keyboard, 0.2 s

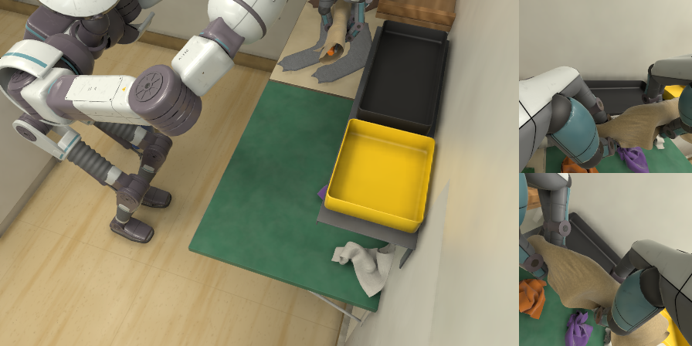R 192 686 878, 6 97 -22, 96 -11 -25, 6, tips 22 38 153, 29 65 154, 6 65 154. L 232 693 980, -19 71 -68, -92 12 38, 0, tips 20 -34 152, 30 -53 151, 7 -52 150. Base. Camera 1918, -1 83 56, 100 1 0

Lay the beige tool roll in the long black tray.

R> d5 r1 s1 x6 L> d5 r1 s2
